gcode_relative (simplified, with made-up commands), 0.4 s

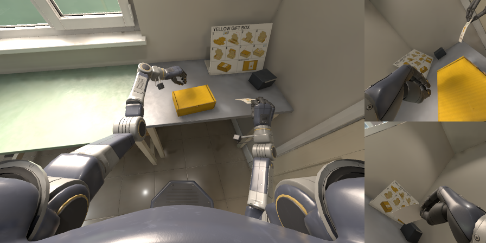R 499 -342 174, 90 -18 -39, 40 4 91, 0, tips 15 39 124, 21 50 125, 4 51 124, -12 46 121, -28 49 109. L 696 -8 125, 21 -45 -87, -38 78 -50, 1, tips 15 -38 124, 21 -54 126, 4 -53 125, -13 -52 122, -27 -56 109. Base. Head 0 58. Camera 103 -1 645, 53 0 -85, 0 -100 0

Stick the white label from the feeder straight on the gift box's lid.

T1 G91 G1 X32.4 Y88.4 Z0.2 A0.2 B0.2 C3.6 S0.0
T2 G91 G1 X2.9 Y-2.3 Z-0.4 A0.0 B0.0 C0.0 S0.0
T2 M100 (thumb) 0.0 -7.0 -1.7
T2 M100 (index) 0.1 4.0 -1.5
T2 M100 (middle) 0.0 2.1 -0.9
T2 M100 (little) 0.0 1.6 0.0
